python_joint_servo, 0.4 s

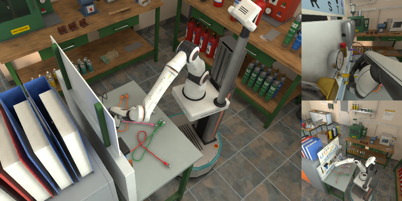R joints -26 25 98 137 -67 -2, 738 120 197, 60 4 -80, 8 -100 0, 0, tips 25 56 155, 27 76 157, 9 64 89, -15 61 79, -32 59 72. Torso joints 540. Base. Camera 831 953 1409, -26 -58 -77, -92 39 1
arm.servo_j([-0.450, 0.437, 1.710, 2.397, -1.177, -0.035])
arm.gripper.move(0.000)
arm.move_thumb(0.025, 0.056, 0.155)
arm.move_index(0.027, 0.076, 0.157)
arm.move_middle(0.009, 0.064, 0.089)
arm.move_ring(-0.015, 0.061, 0.079)
arm.move_little(-0.032, 0.059, 0.072)
torso.move(0.540)
base.move(0.000, 0.000, 0.000)

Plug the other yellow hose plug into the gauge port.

arm.servo_j([-0.451, 0.440, 1.703, 2.400, -1.180, -0.036])
arm.move_thumb(0.026, 0.072, 0.147)
arm.move_index(0.029, 0.061, 0.149)
arm.move_little(-0.030, 0.059, 0.073)
